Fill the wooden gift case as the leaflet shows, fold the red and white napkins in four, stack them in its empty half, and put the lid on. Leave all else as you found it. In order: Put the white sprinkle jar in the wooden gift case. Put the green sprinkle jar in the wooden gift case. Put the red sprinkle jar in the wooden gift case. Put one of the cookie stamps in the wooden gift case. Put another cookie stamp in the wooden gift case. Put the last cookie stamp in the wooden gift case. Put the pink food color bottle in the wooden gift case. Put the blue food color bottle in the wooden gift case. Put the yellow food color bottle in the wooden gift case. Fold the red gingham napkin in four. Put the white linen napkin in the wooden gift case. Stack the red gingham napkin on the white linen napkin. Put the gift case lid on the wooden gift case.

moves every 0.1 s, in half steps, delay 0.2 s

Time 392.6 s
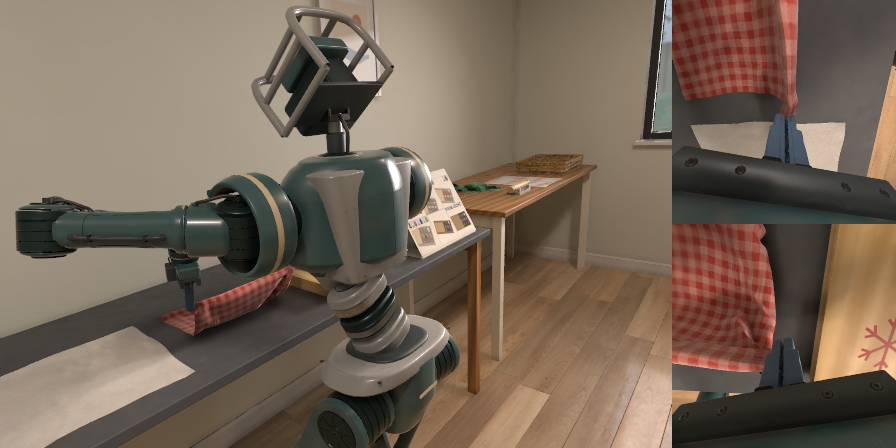C514 R461611550492599507544497590002e527550589 L408613491493599507543510410002e380540421

R544550459495496491500 L542548460492504494500
R544550459495496491500 L541548462492504494500
R538548464493496493500 L536546466495504494500e501520504
R532546470495498494500 L531546471496504496500
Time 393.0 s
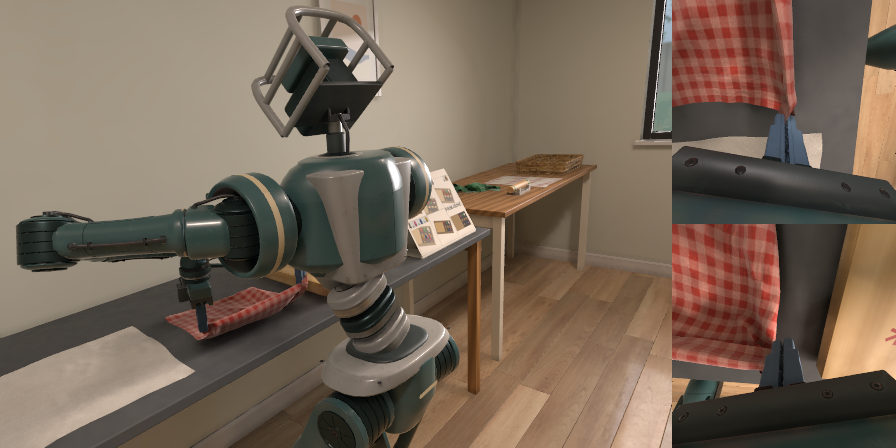C514 R469621543497600503542499591002e528556588 L415622484497600503541503409002e380545421

R522540479497498497500 L520538481497504497500
R510532488 L513530488
R506520495 L504518493500502500500
hold
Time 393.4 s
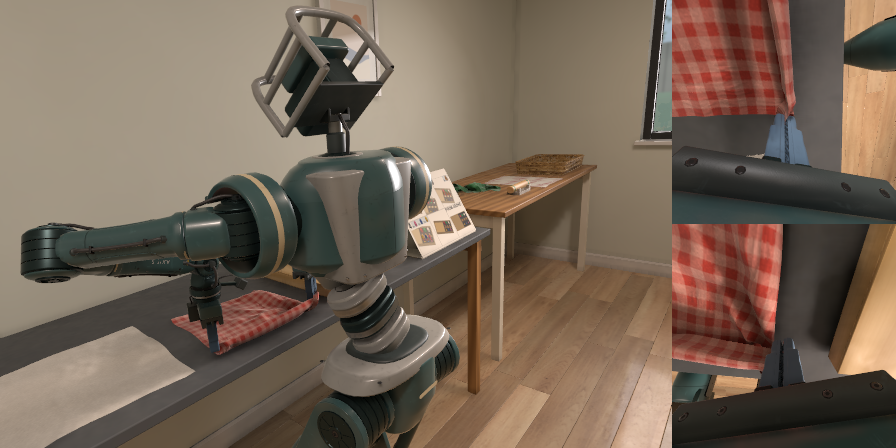C514 R475630537500600500540500592002e529562587 L421631478500600500539500408002e380549421

hold
hold
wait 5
R501482499500498500500 L501482499
R503462497500494500500e501474507 L504460499
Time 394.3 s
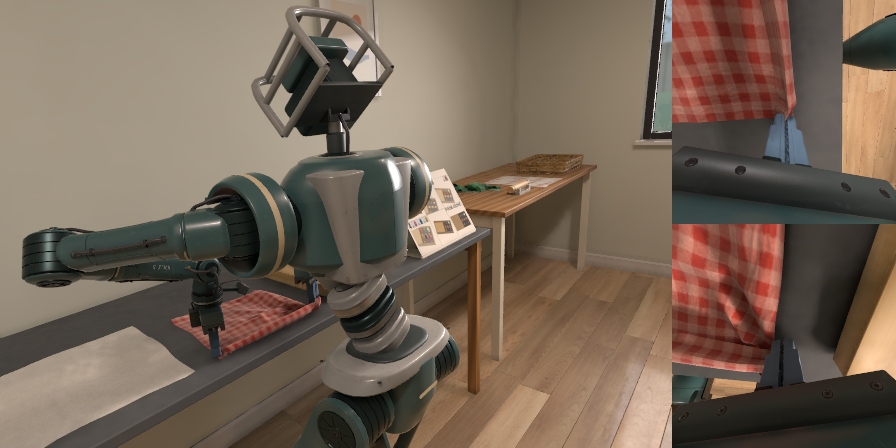C514 R475632537500600500540500592002e529562587 L421633478500600500538500408002e380550421

R504442496500490500500 L507442496
R506432495500488500500 L509434495
R507428493500488500500e503480503 L507428496e502460487
R507428493500488500500e501460504 L507428496e503458489
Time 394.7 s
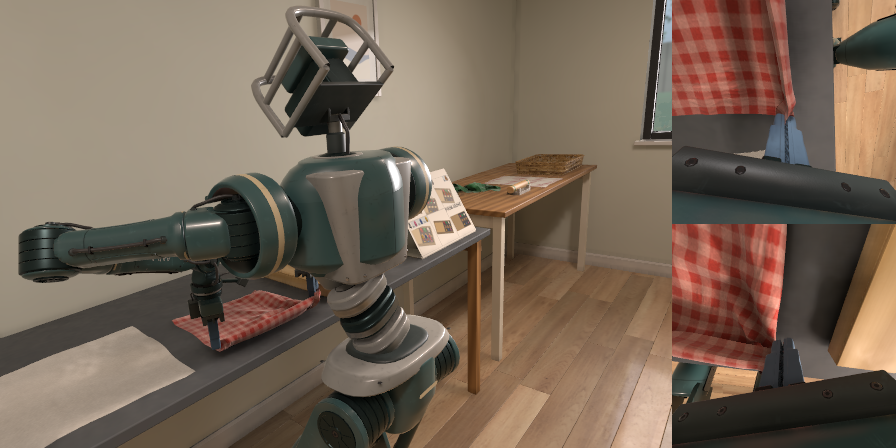C514 R476623536500600500535500594002e529556588 L422623477500600500538500408002e380545419

R506426495500486500500 L507426496e505462490
R504428496500486500500 L507428496e505464490
R506430495500486500500 L506430495
R504426496500484500500 L504428496
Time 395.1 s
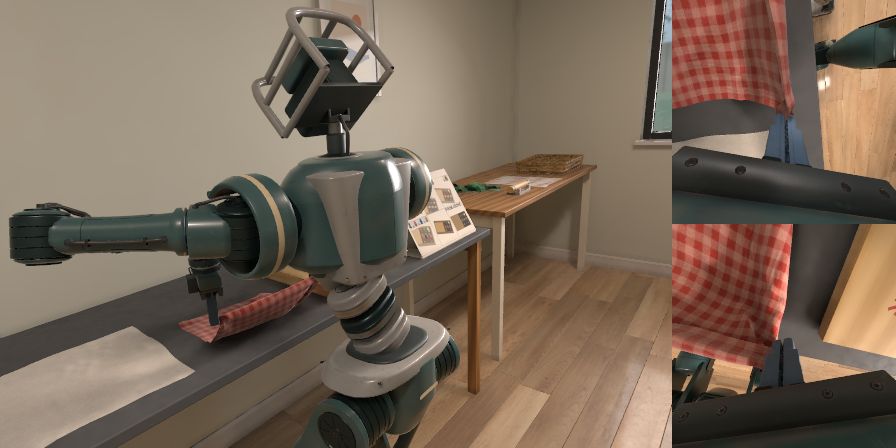C514 R477607535499600500526500597002e529547589 L424608476500600500538500408002e381537416

R504426496501484499500 L503428497
R503428497500484497500 L504428499
R502428496499482499500 L504428499
R502426496500482500500 L504428499
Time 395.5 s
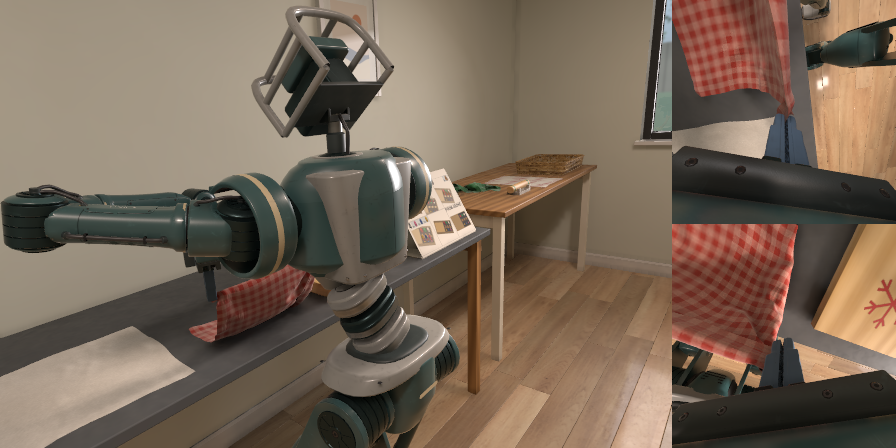C514 R478591534500600501515500599002e529539589 L425592476500600500538500408002e382530414

R504428496500482500500 L503428497e511464495
R504428496500484500500 L503430497e511464495
R502428496500484500500 L503428500e510468496
R502428496500482500500 L503428500e510470499
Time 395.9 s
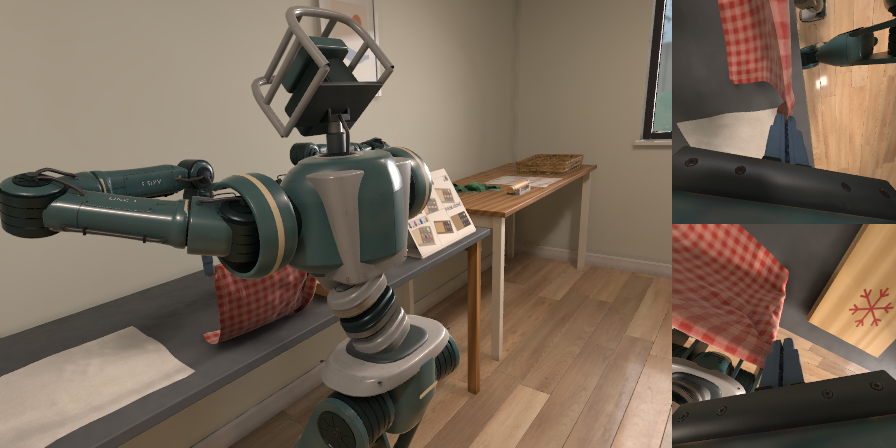C514 R479576533500600500502500600002e529531588 L425577475500600500538500408002e384523412

R503428497500482500500 L503428497
R504428496500484500500e497460489 L503430497
R504426496499482499500e505448485 L503428497
R502428496500482500500e508446482 L503428497
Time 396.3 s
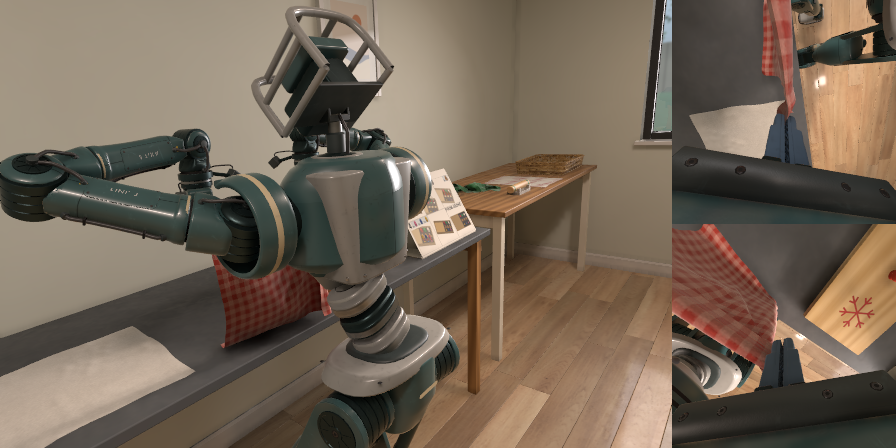C514 R480560532499600500489500599002e528524586 L426562475500600500538500408002e386517412

R503434497500484500500e513446479 L504434499
R503440497501486499500e510454482 L503442500
R501450499500488500500e503468486 L501452499
R500464497500492500500e503476489 L501464499e511480497
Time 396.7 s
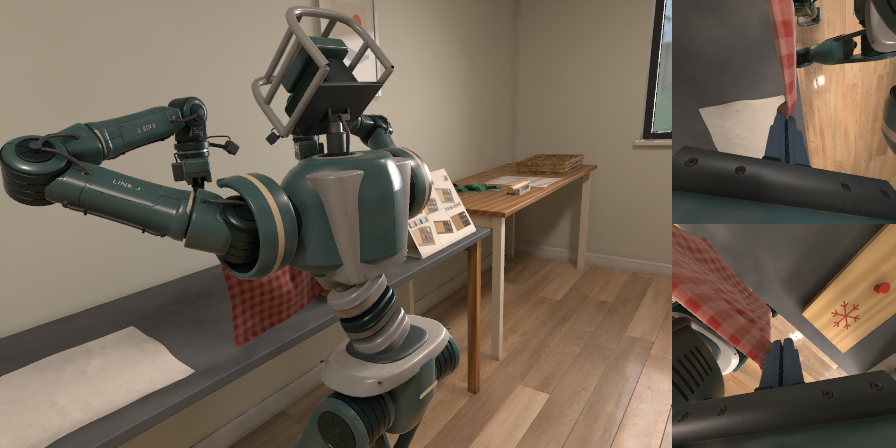C514 R481545531500600500477500597002e530513582 L427547475500600500538500408002e389511413

R500482500e506484492 L500480500e509486495
Le504494496
R500500500
hold
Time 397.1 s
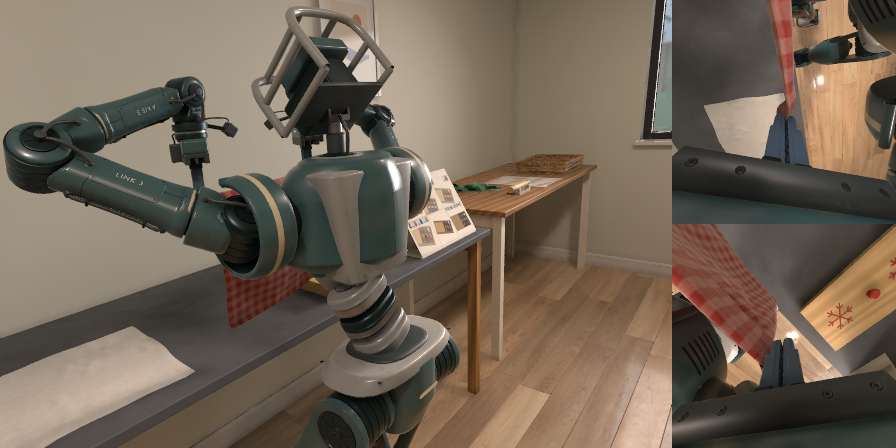C514 R481539531500600500472500596002e531509580 L427540474500600500538500408002e391508412

hold
hold
hold
hold
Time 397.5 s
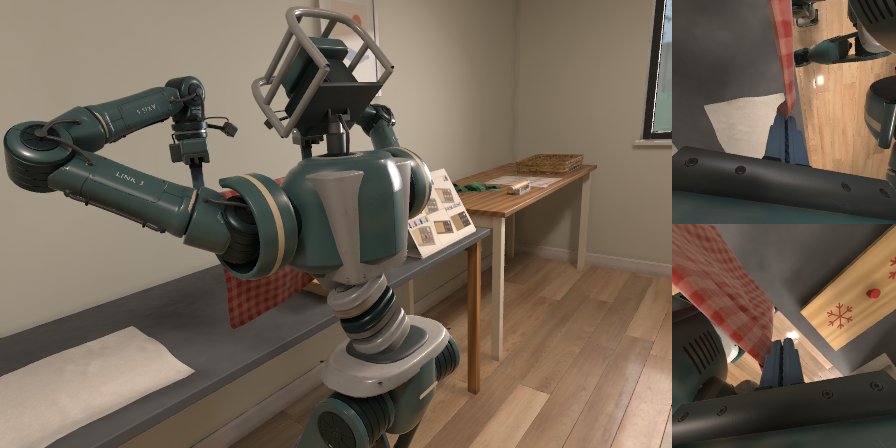C514 R481539531500600500472500596002e531509580 L427541474500600500538500408002e391508412

hold
hold
hold
hold
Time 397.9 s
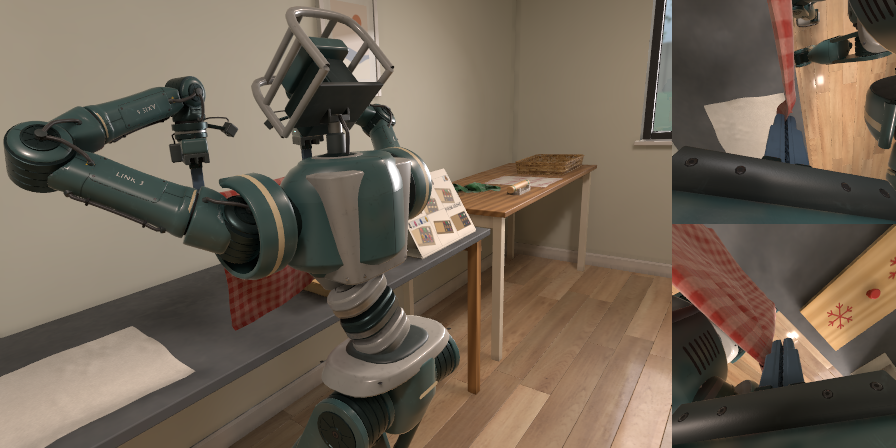C514 R481539531500600500472500596002e531509580 L427541474500600500538500408002e391508412

hold
hold
hold
hold
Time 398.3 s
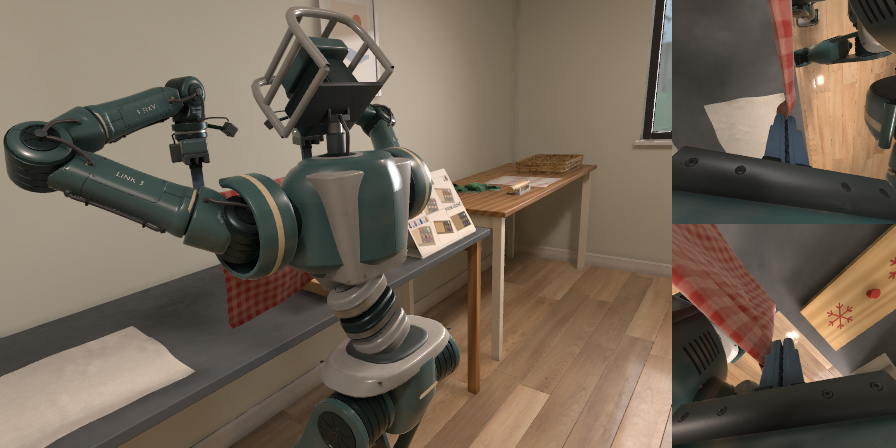C514 R481539531500600500472500596002e531509580 L427541474500600500538500408002e391508412

hold
hold
hold
hold
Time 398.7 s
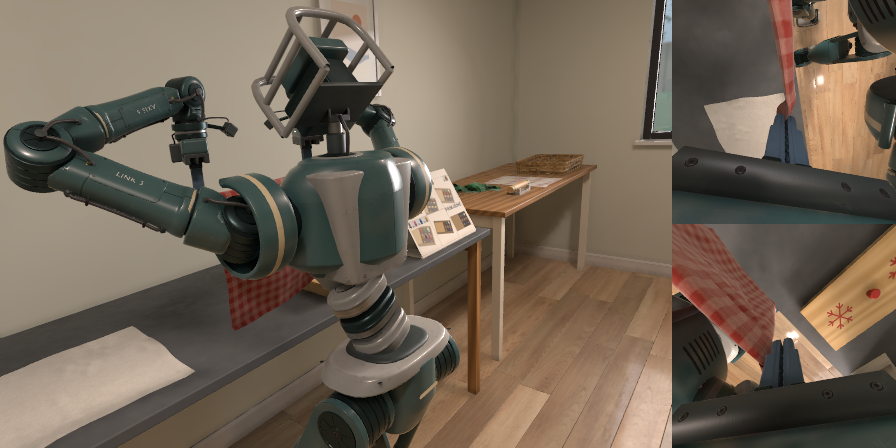C514 R481539531500600500472500596002e531509580 L427541474500600500538500408002e391508412

hold
hold
hold
hold
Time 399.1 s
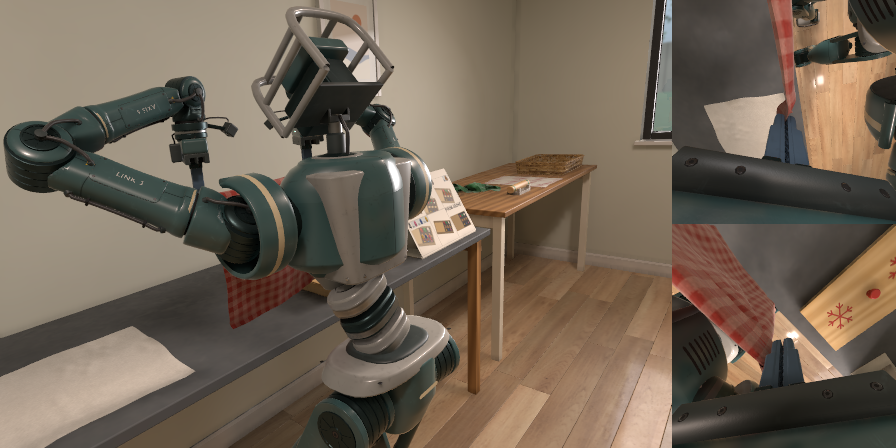C514 R481539531500600500472500596002e531509580 L427541474500600500538500408002e391508412

hold
hold
hold
hold
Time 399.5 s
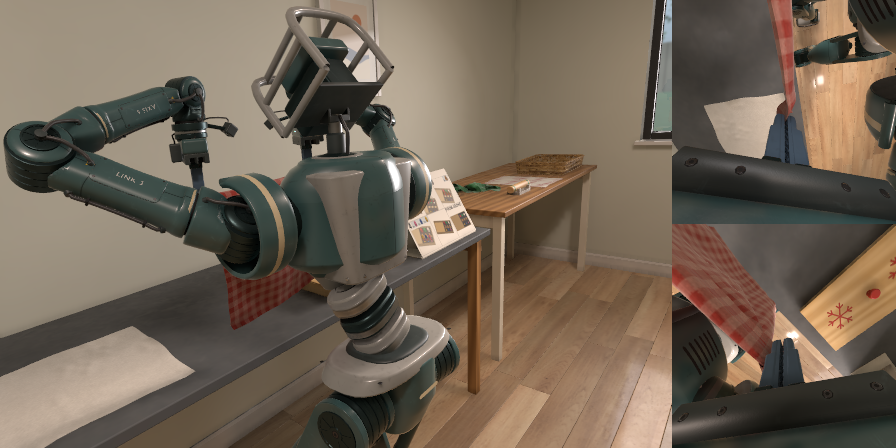C514 R481539531500600500472500596002e531509580 L427541474500600500538500408002e391508412

hold
hold
hold
hold
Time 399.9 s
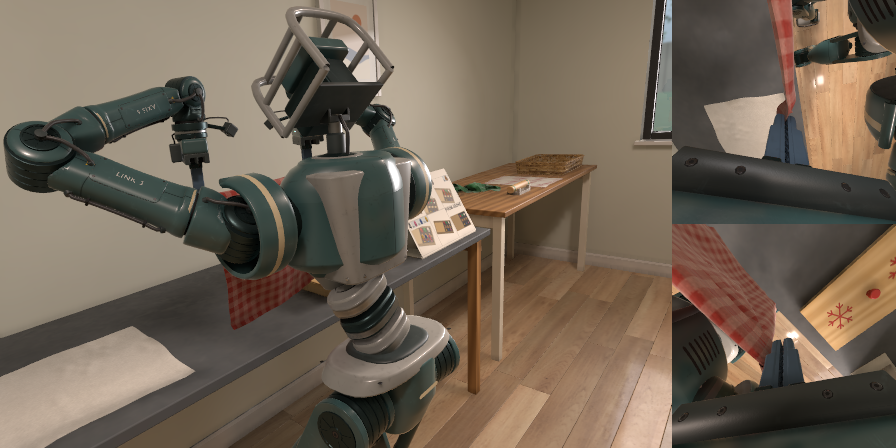C514 R481539531500600500472500596002e531509580 L427541474500600500538500408002e391508412

hold
hold
hold
hold
hold
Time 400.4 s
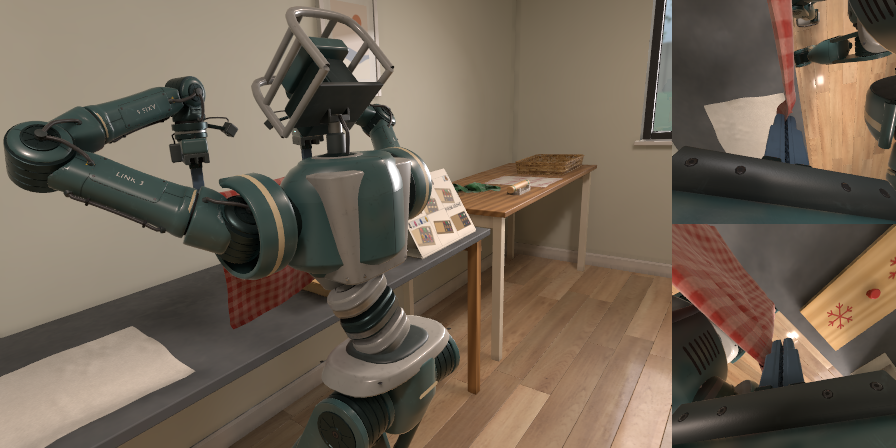C514 R481539531500600500472500596002e531509580 L427541474500600500538500408002e391508412

hold
hold
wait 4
R497516503500498500500 L496516501500498500500
R494534505 L493534504
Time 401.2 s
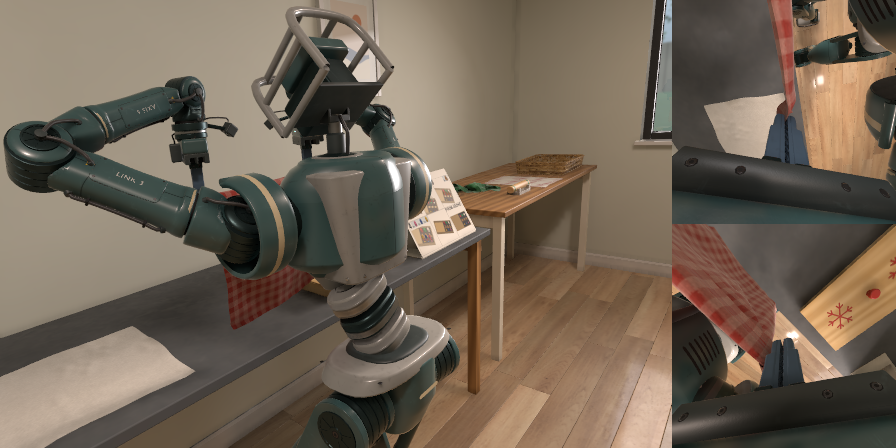C514 R481539531500600500472500596002e531509580 L427541474500600500538500408002e391508412

R490550512499496499500 L487552510499498499500
R484556515499496499500 L483558514499498499500
R474552525500494500500 L472552523500496500500
R462542533501494501500 L462540533501494501500
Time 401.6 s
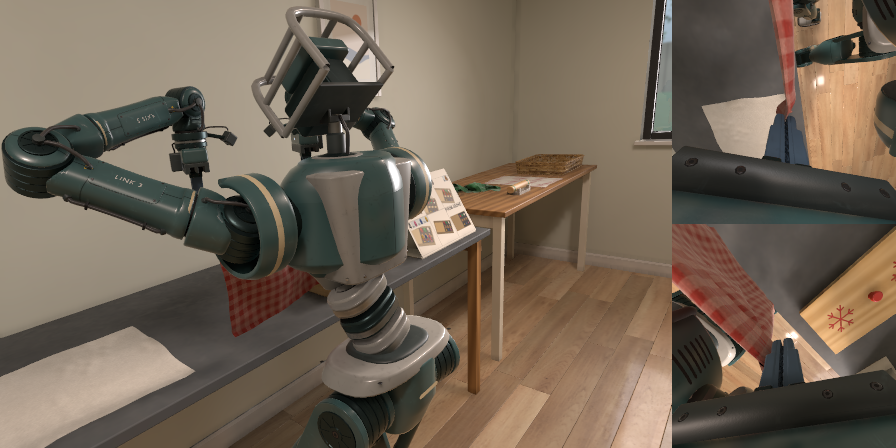C514 R479547532500600499470501596002e530514583 L425549476500600500540500408002e388512412

R456534538500494500500 L456534538500494500500
R455532540500494500500 L455532540500494500500
R456534538501494501500 L456532538500494500500
R458538537501496501500e484520504 L458536537500494500500
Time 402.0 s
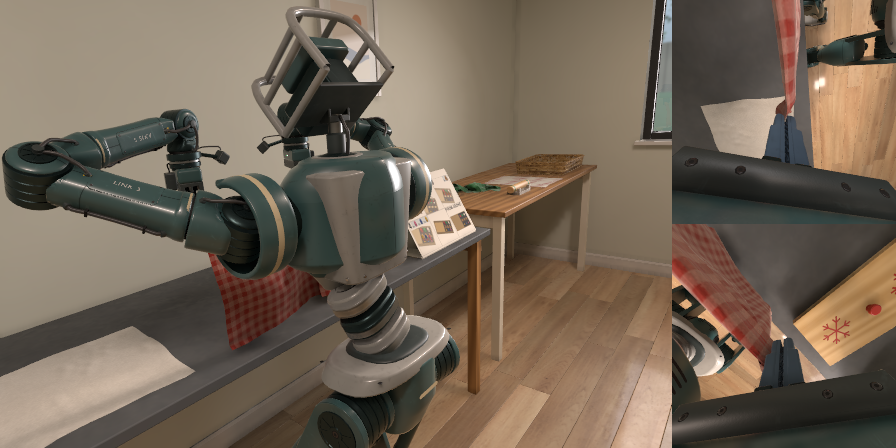C514 R471555539500600499466501594002e527521585 L417557483500600499543499410002e386516416

R461542534500496500500e487518504 L461542534501496501500
R465546533 L464546531501496501500
R467548532501496501500 L467548532500496500500
R465550533 L467548532500496500500
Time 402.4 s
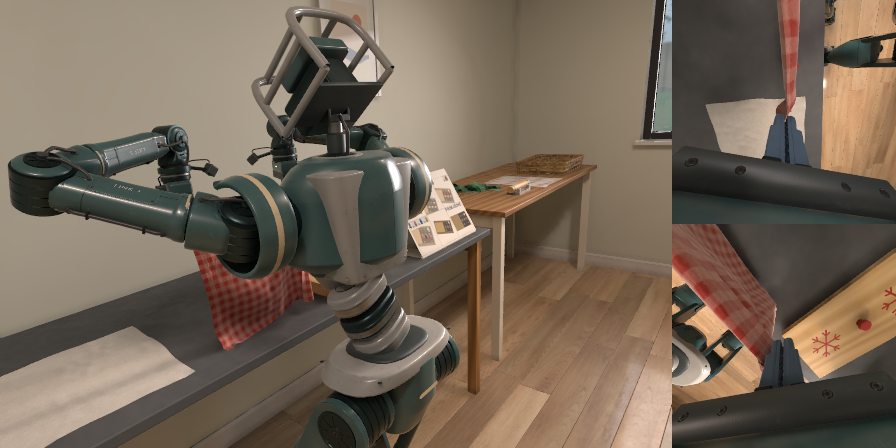C514 R462564547500600499463501593002e524525586 L409565490500600500546500411002e384520420

R465548533500498500500 L465548533500496500500e494512520
R467548532500498500500 L464548531500496500500
R465548530501496501500 L464548531501494501500
R467548532 L467548532
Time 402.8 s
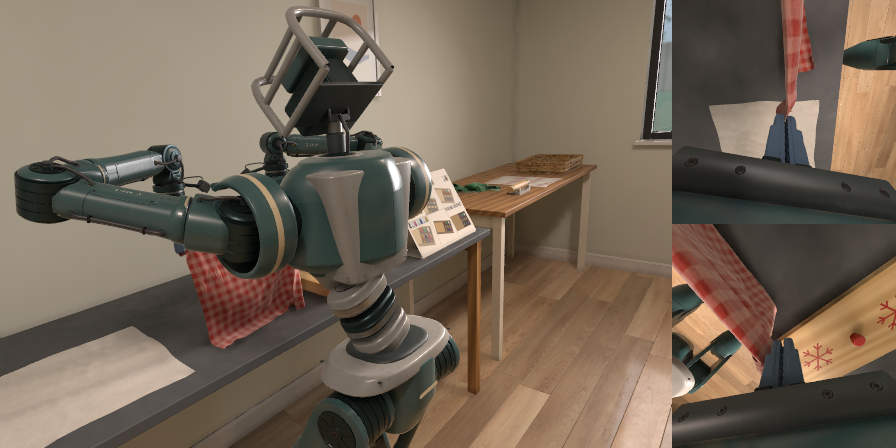C514 R455574554500600499462501592002e521531587 L401576497501600500549499413002e382523425

R467548532500498500500 L467548532500496500500
R467550532500496500500 L467548532500496500500
R465548530 L465548530500494500500
R467548532501498501500 L465548530
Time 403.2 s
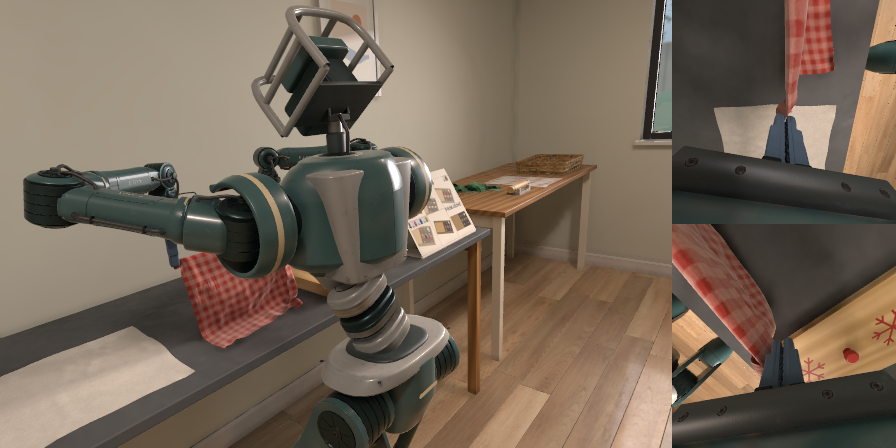C514 R448585560501600499460501592002e517536587 L394586504501600500552499414002e381528431

R467548532501498501500 L467548532501496501500
R467550532500498500500 L467548532501496501500
R467550532500498500500 L467548532500494500500
R467550532 L465550530500494500500
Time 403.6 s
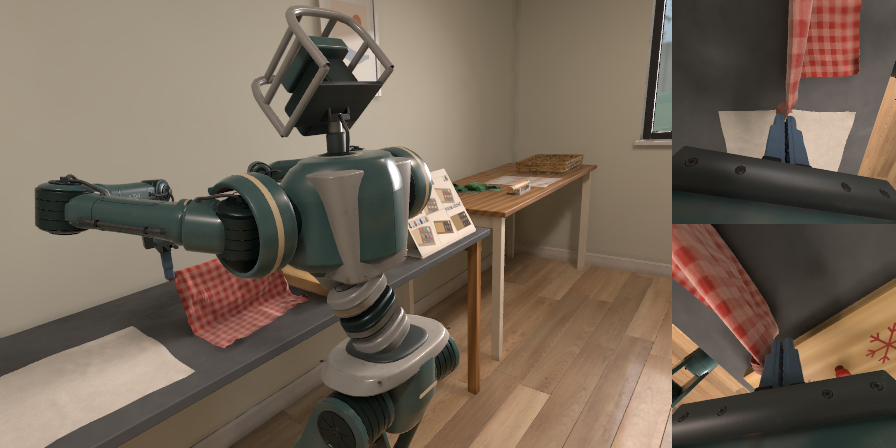C514 R441595567500600500458500591002e512541586 L387596511500600500554500416002e381533437

R467548532501498501500 L467550532
R467548532 L467548532500496500500
R467550532 L468548530500494500500
R467550532500498500500 L467550529
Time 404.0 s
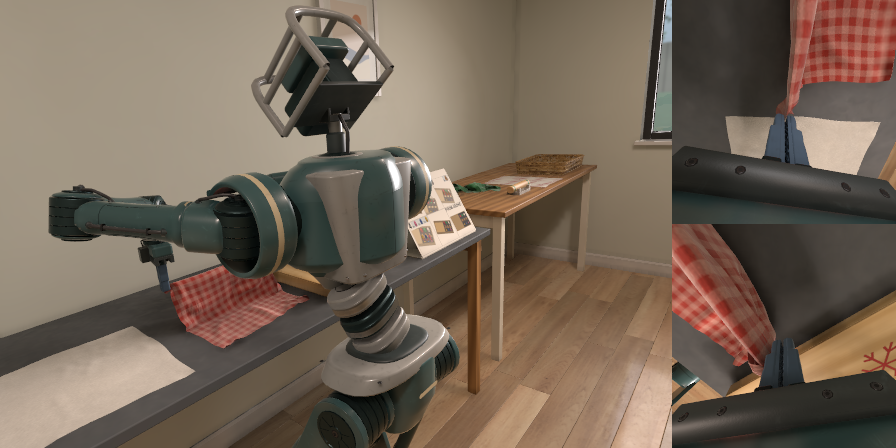C514 R433605574500600500457500590002e507546584 L380607517501600500557500418002e381539444

R469550532 L465550530501496501500
R467550532501498501500 L467550532501496501500
R467550532 L467550532500494500500
R468548530 L468548530
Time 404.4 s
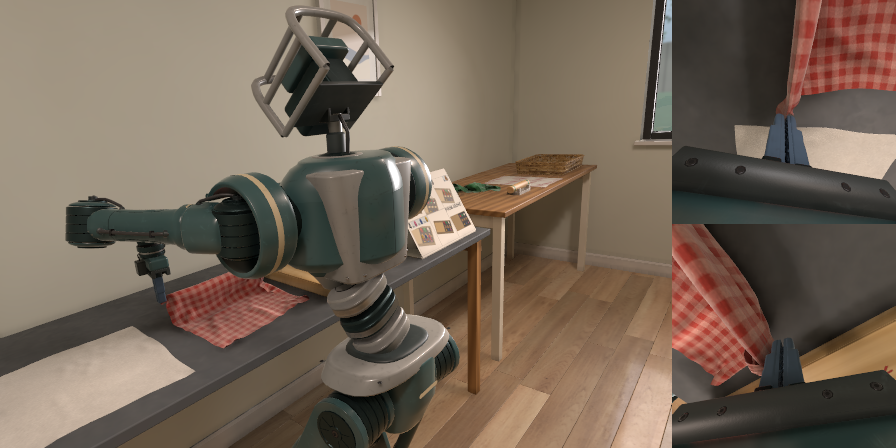C514 R427616580500600499456501590002e500552580 L373617524501600500560500420002e383545452

R471548527500498500500 L471546527501496501500
R477546522 L477544522
R484538515 L484538515
R490530510 L490528510
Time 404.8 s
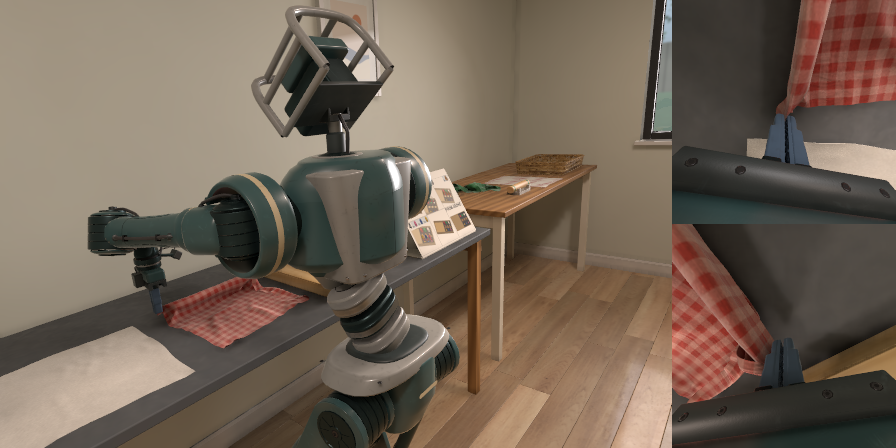C514 R420627586500600499455501589002e491558574 L367628530501600500562500422002e387552461

R496516504 L496514504
hold
hold
R500494500501508501500 L499496499
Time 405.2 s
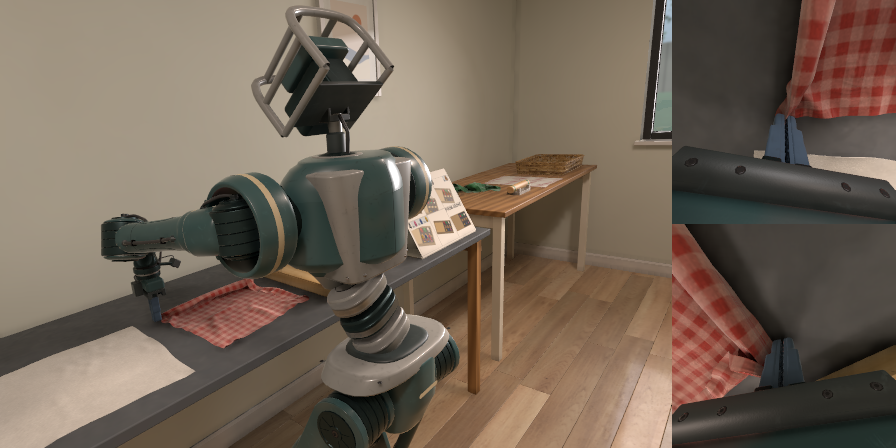C514 R418632588500600499455501589002e489560572 L365633532500600501562500422002e388555464

R501490501500518503500 L500492500
R501486501500526506500 L501486499
R503484500498532507500 L503484500497498500500
R503482500497534508500 L500484500
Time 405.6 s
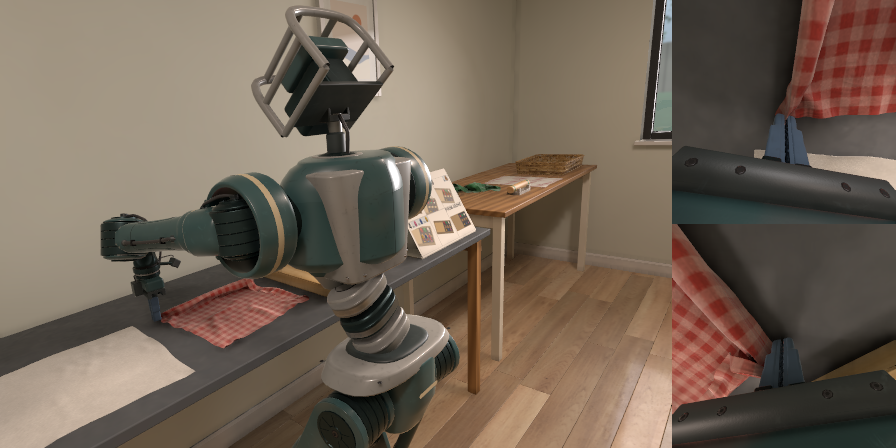C514 R418631588499600499463500593002e491559574 L365631532500600501562500422002e388554463

R504480502496536507500 L501484501500500500500
R503480500497534506500 L501484499
R501482499498534507500 L501484499
R501482501498534507500 L501484499
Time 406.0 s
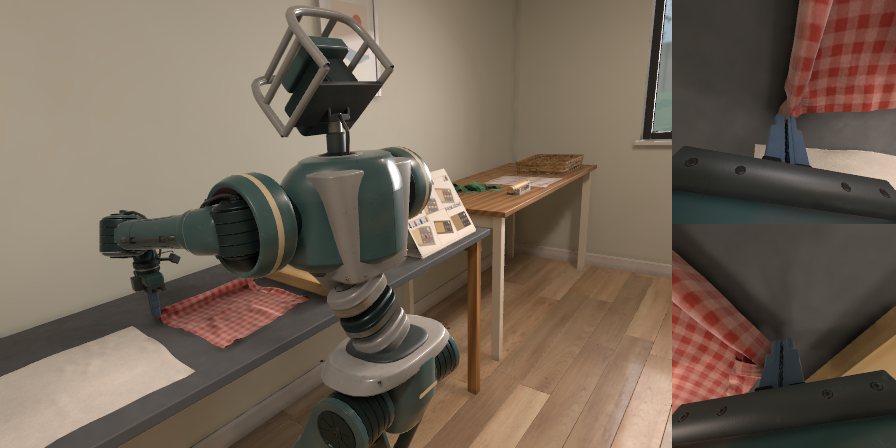C514 R419627588493600499487501599002e496557577 L365628532500600500563500422002e388552463

R503482503497534506500 L503484500
R504484504497534506500 L500486500
R504488504496534507500 L500490500
R503492503494534508500e518494510 L501494499
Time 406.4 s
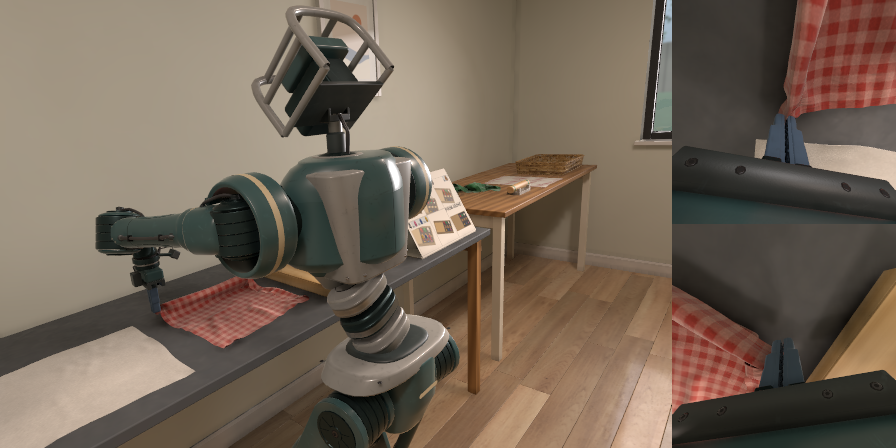C514 R420623589489599500512502599002e500556580 L365625532500600500563500422002e387550462

R501496501491534508500e517496509 L501496499
R501496501490532507500 L500496500
R501498501489532505500
R501498501490532507500 L500498500
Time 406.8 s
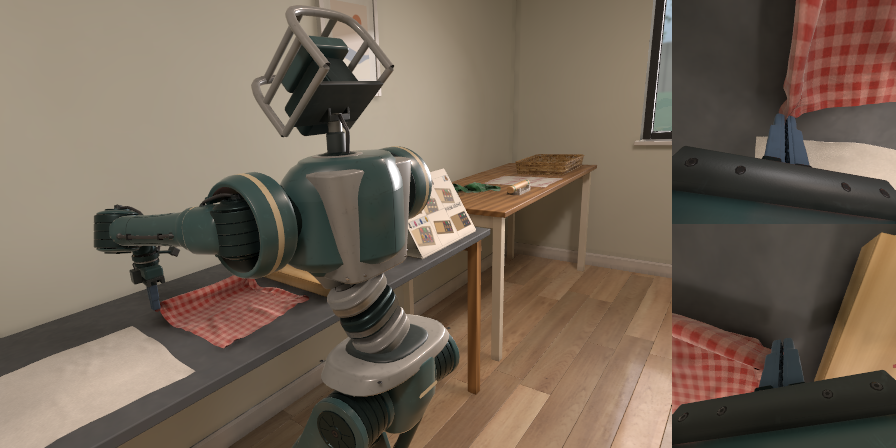C514 R420621589483599498536508593002e503555581 L365623531500600500563500422002e387550461

R501498501490534507500 L500498500
R500498503490532507500
R500498503490532507500 L500498500
R501498504490532507500
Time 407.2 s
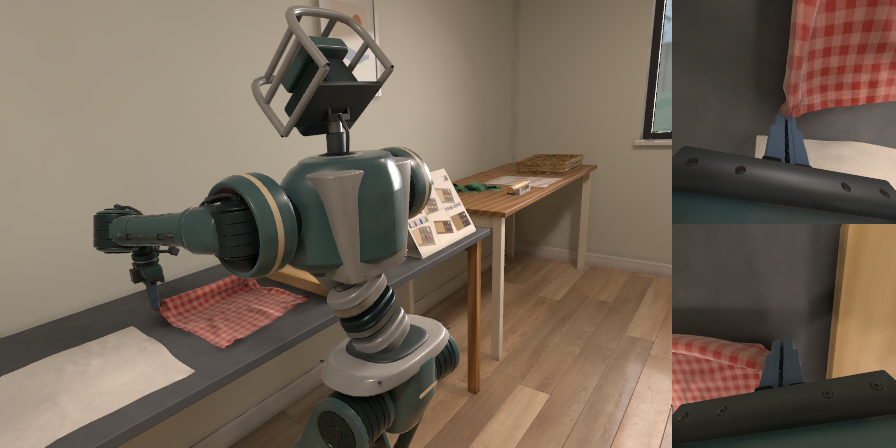C514 R420621590478597496557517581002e506556583 L365623531500600500563500422002e387550461

R501498504490532507500 L500498500
R501498504490532507500 L500498500
R501500504489532505500
R503500503489532505500
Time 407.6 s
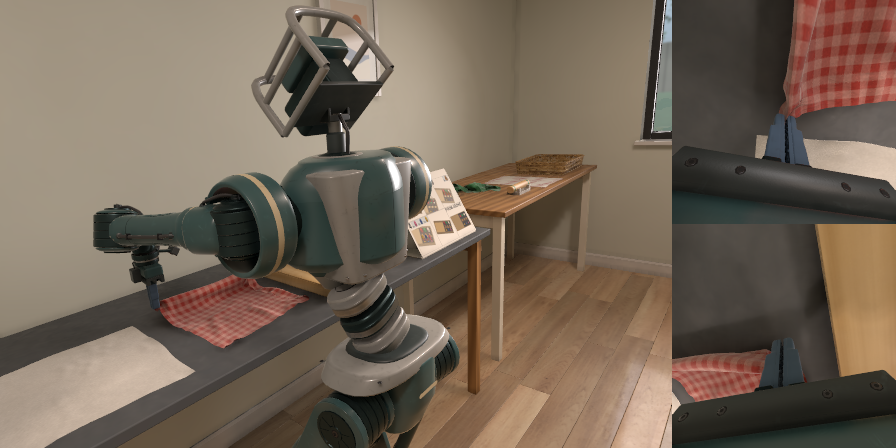C514 R420620590472596495573525564002e510557584 L365623531500600500563500422002e387549461

R503498503490534507500
R501498504490534507500 L500498500
R501498504490534507500
R500500506490532507500 L500500500
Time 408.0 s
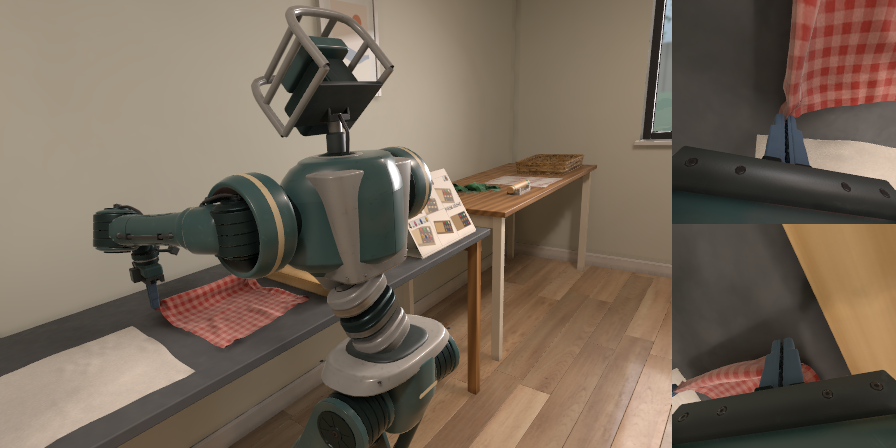C514 R421620591466594495585533542002e514558585 L365622531500600500563500422002e387549461

R500500503490532507500
R500500503490532507500
R501502504490532507500 L500502500
R503506506490528507500 L500508500
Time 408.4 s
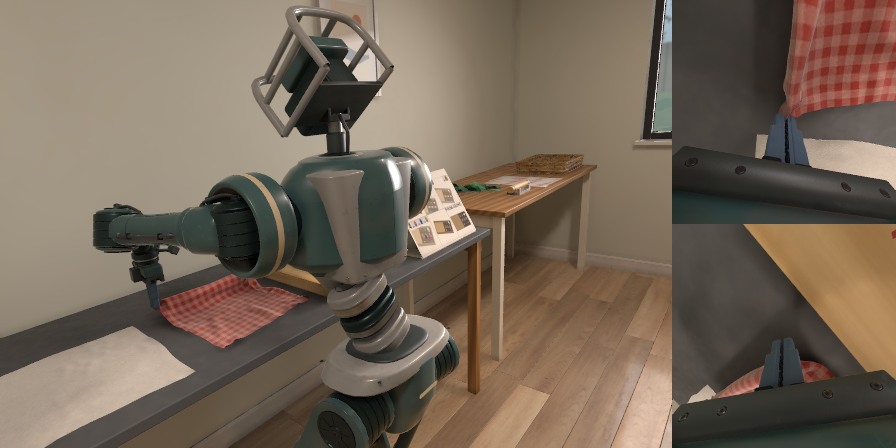C514 R421620592460592497590540518002e517559586 L365622531500600500563500422002e387549461

R504512504493522504500 L500516500
R503522503497514503500 L501530499
R503530500e501508499 L503540497
R501530499500500500500e499506499 L501538499
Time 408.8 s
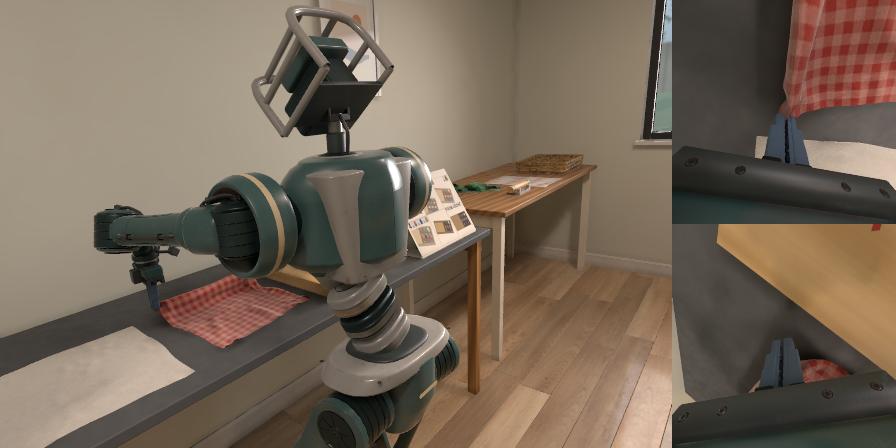C514 R421621593456590499590544498002e519561586 L365625531500600500563500422002e387551462

R501520499 L500526500
R500510500 L499514499
L500504500
R500500500
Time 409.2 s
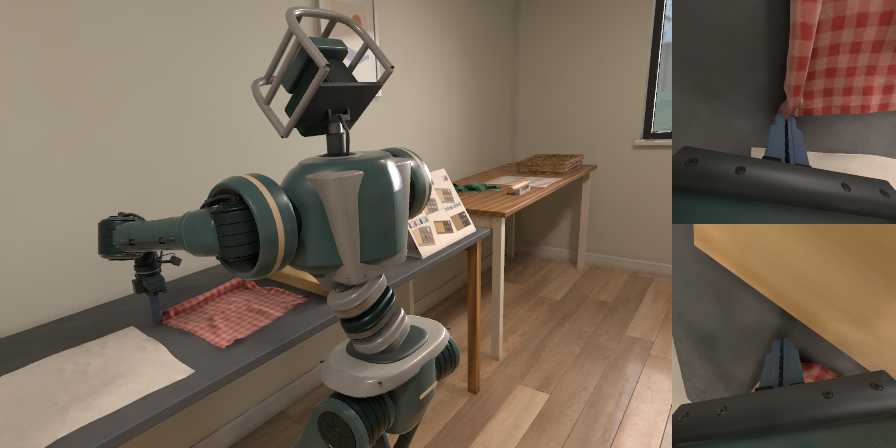C514 R422627593456590500590544498002e519562586 L366632531500600500563500422002e388554462

hold
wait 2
R491498508503500500500 L493494507504500504500
R481496515506502500500 L484490515508500509500e499486501
R473494520508502500500 L477486522512500513500
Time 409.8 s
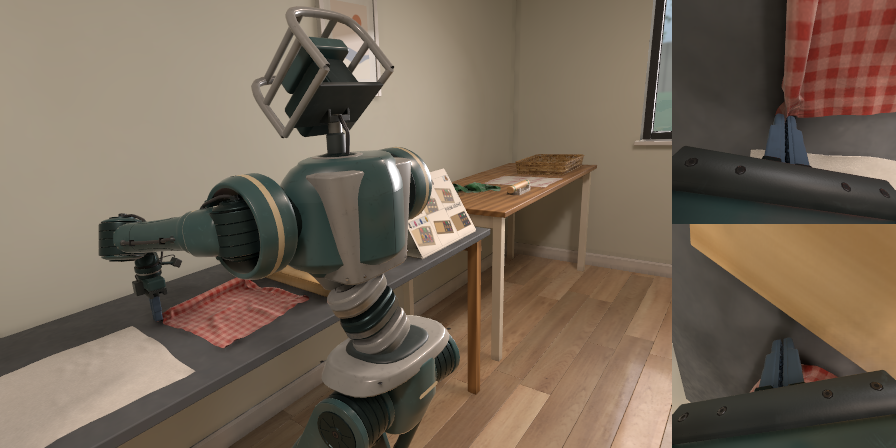C514 R422627593456590500590544498002e518562585 L366632531500600500563500422002e388554462

R468496525510504499500 L472488526515500516500
R468498527511504497500 L474498525515500516500
R468502525513504496500 L475508521514500515500
R475504521511502497500 L480512516510500513500
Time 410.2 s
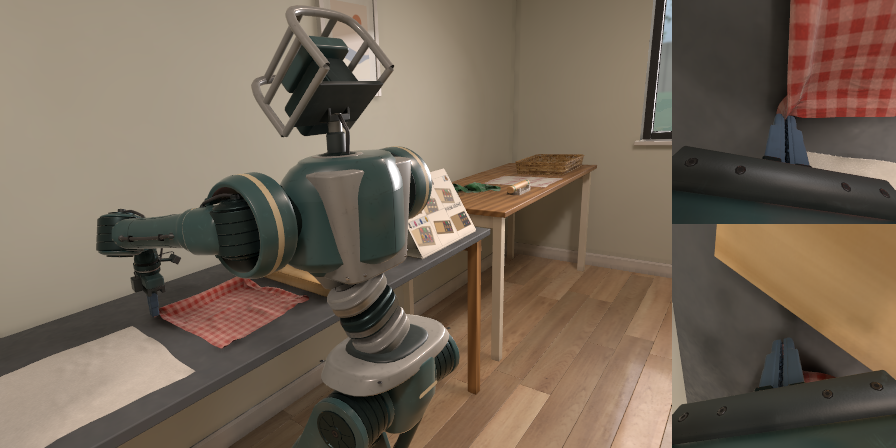C514 R416626598457590506590543499002e511561583 L361629536490599509562514422002e387552462

R481502515510502499500 L485510514508500509500
R491500508 L494504508504500504500
L499502501
hold
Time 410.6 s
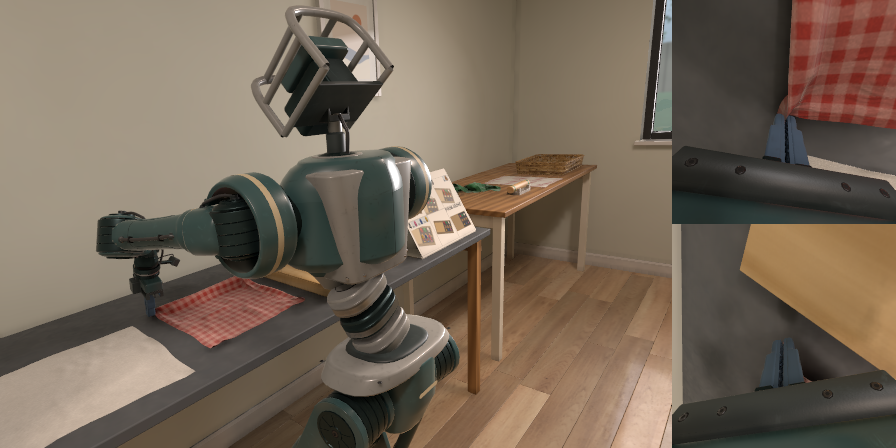C514 R411627602459590514591542500002e506561581 L357631539483597516560524424002e388553462

hold
R500492500 L500490500
R500482500499500499500 L500480500
R501472499 L500470500
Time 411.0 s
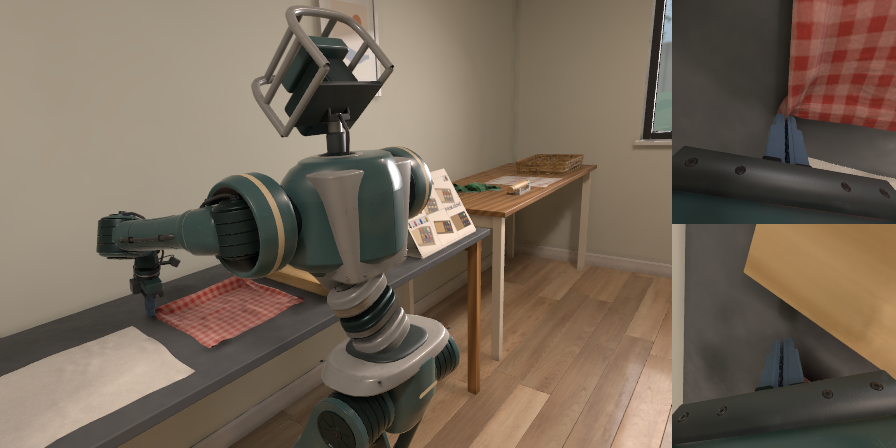C514 R411626602459590514591542500002e506561582 L357631539482597516560524424002e387553462

R503470497499500496500 L501468499
R506476495500500494500 L504474496
R510486490499500496500 L510486490
R516504485497500494500 L515502483
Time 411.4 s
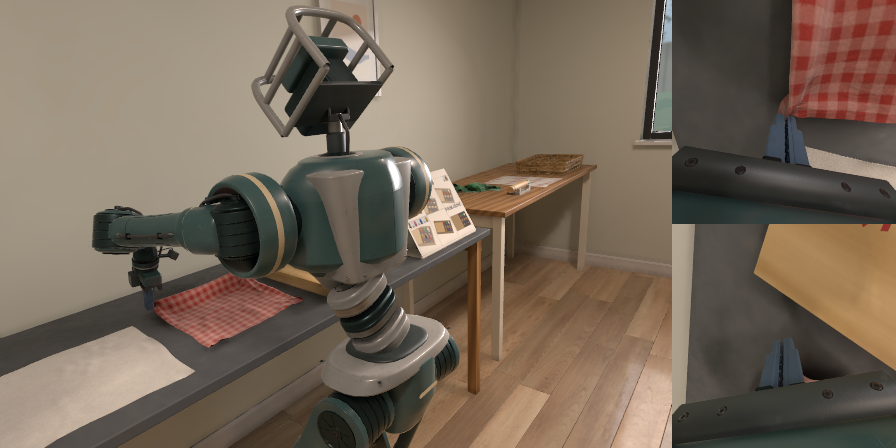C514 R412620601461591513592540500002e506558582 L358625539482597516560524424002e386549460

R520516484497500494500 L519516482501500499500
R520522481499500496500 L520524481
R522524482499500496500 L520524481
R520522484499500496500 L519522482
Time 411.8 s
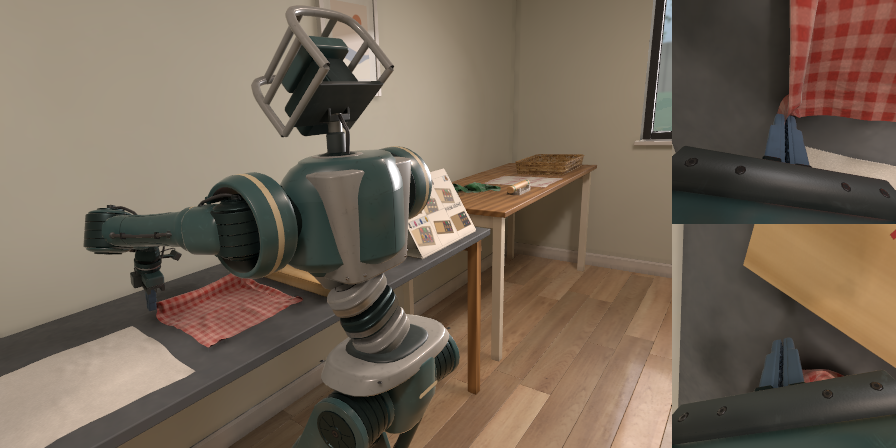C514 R415623598464592512593536500002e508558583 L361627535483597517560524424002e384549456

R519522485499500496500 L517522484
R513516488499500496500 L513516488
R510512490 L510512490
R506506495499500499500
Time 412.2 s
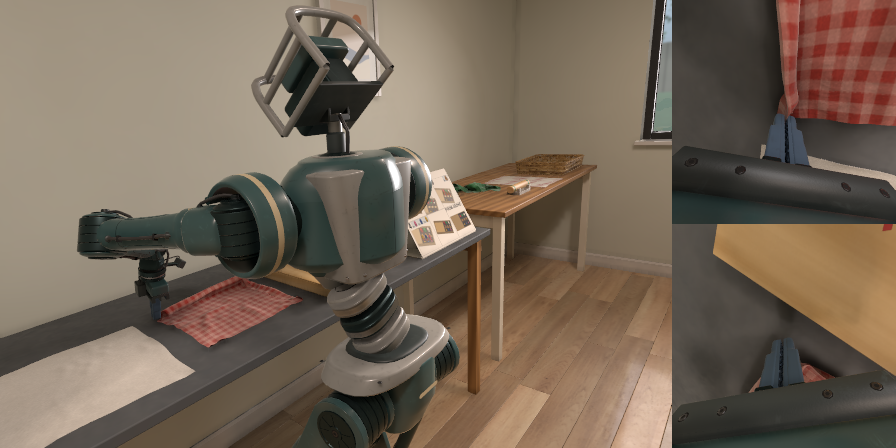C514 R419627595467594511594533499002e510560584 L365631532483597517560524424002e384550453

R503504497
hold
hold
R497498503500500500510 L498500504500500500510
R494496505500500500522 L494500505500500500522
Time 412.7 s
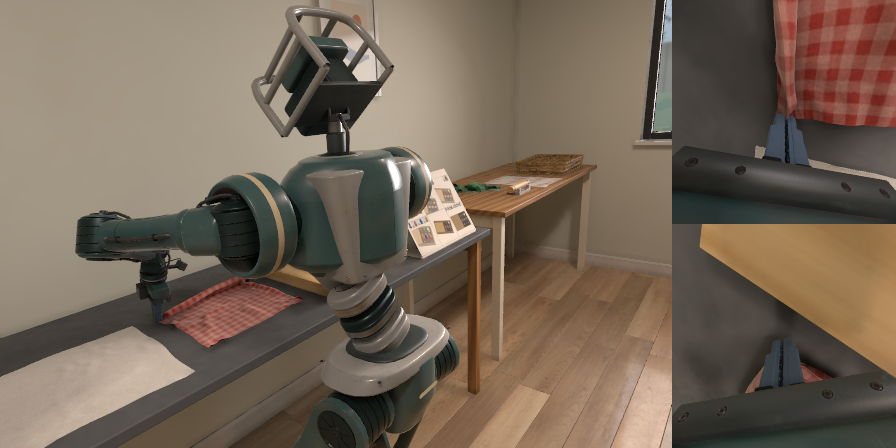C514 R420628594467594511594533499002e511560584 L365632531483597517560524424002e383550453

R493494507 L491498508
R493494507500500500522 L491498508500500500523
R493494507 L494498508
R493496507 L493500507
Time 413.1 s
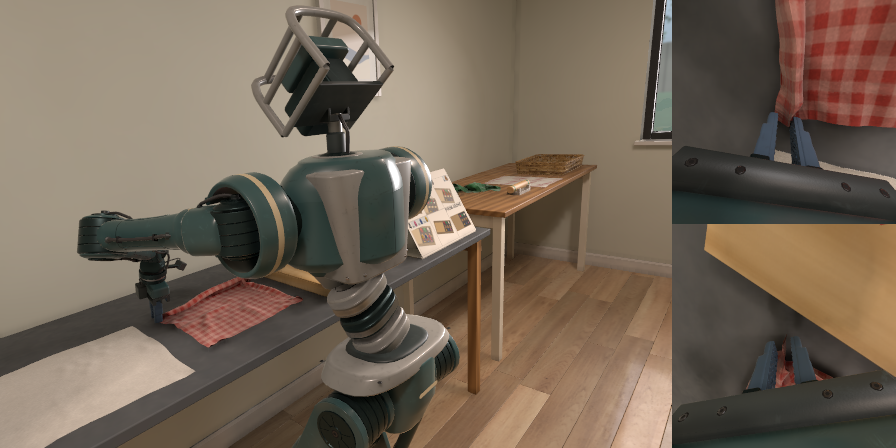C514 R419627595467594511594533499028e510560583 L364632533483597517560524424026e384551454

hold
hold
L500498500
hold
